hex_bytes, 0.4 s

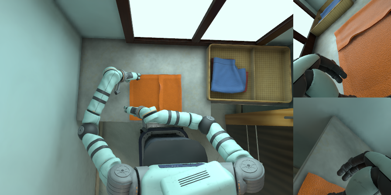R -74 1201 55, 0 100 1, -94 0 34, 35, tips 13 16 105, 18 63 105, 3 63 105. L -71 1200 239, 0 100 0, -95 0 -31, 35, tips 13 -16 105, 17 -63 105, 4 -64 105. Base. Camera 1989, 0 99 11, 100 0 0

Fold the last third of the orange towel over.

8017E091780D8187FF9128008008008008008008008008007F97E992580B7EC7ED914800800800800800800800800800800800800
